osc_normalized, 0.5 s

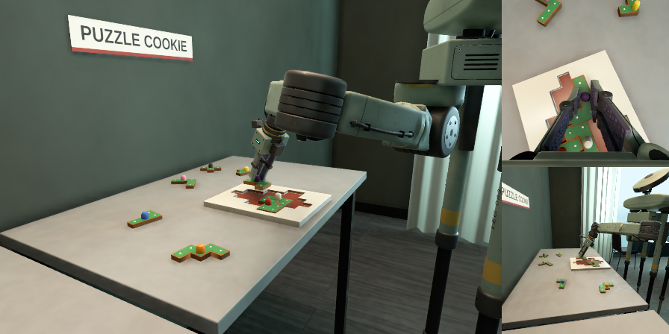R 630 -157 77, 37 -31 -87, -65 -76 0, 17. Base. Camera 421 811 336, 22 -95 -24, -97 -23 0

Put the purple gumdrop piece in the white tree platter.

[0.002, 0.009, -0.041, 0.001, -0.001, -0.005, 0.79, 0.000, 0.000, 0.000]
